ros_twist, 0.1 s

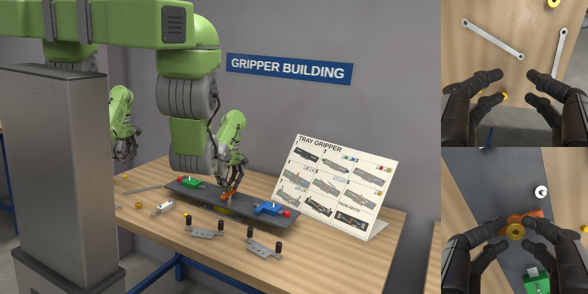R 570 -25 954, -1 0 -100, -96 29 1, 18, tips 18 -17 147, 18 17 147, -18 17 147, -18 -17 146. L 428 398 1009, 0 0 -100, -100 -9 0, 30, tips 19 23 146, 18 -23 146, -18 -23 146, -18 23 147. Base. Camera -523 -667 1534, 80 51 -32, 54 -84 4

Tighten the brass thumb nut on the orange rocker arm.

right_twist: {linear: {x: 0.002, y: -0.001, z: -0.005}, angular: {x: 0.00, y: -0.03, z: 1.95}}
right_gripper: {position: 0.018}
right_thumb: {thumb_x: 0.000, thumb_y: 0.000, thumb_z: 0.000}
right_index: {index_x: 0.000, index_y: 0.000, index_z: 0.000}
right_middle: {middle_x: 0.000, middle_y: 0.000, middle_z: 0.000}
right_ring: {ring_x: 0.000, ring_y: 0.000, ring_z: 0.000}
left_twist: {linear: {x: 0.000, y: 0.000, z: 0.000}, angular: {x: 0.00, y: 0.00, z: 0.00}}
left_gripper: {position: 0.029}
left_thumb: {thumb_x: 0.000, thumb_y: 0.000, thumb_z: 0.000}
left_index: {index_x: 0.000, index_y: 0.000, index_z: 0.000}
left_middle: {middle_x: 0.000, middle_y: 0.000, middle_z: 0.000}
left_ring: {ring_x: 0.000, ring_y: 0.000, ring_z: 0.000}
cmd_vel: {linear: {x: 0.000, y: 0.000}, angular: {z: 0.00}}
